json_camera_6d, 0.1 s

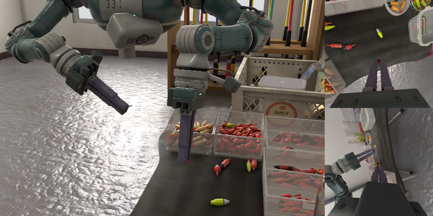R -90 -2 741, 76 62 -19, -36 64 68, 2. L 43 97 660, -9 99 11, -39 7 -92, 7. Camera 665, -1 -94 -35
{"right": {"position": [-0.090, -0.002, 0.741], "rotation": [-0.540, 0.451, -0.711, -0.356, 0.643, 0.679], "gripper": 0.002}, "left": {"position": [0.043, 0.097, 0.660], "rotation": [0.916, 0.123, -0.383, -0.393, 0.072, -0.917], "gripper": 0.007}}

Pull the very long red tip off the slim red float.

{"right": {"position": [-0.090, -0.002, 0.741], "rotation": [-0.539, 0.452, -0.711, -0.356, 0.643, 0.678], "gripper": 0.000}, "left": {"position": [0.047, 0.127, 0.667], "rotation": [0.983, 0.111, -0.143, -0.164, 0.217, -0.962], "gripper": 0.000}}
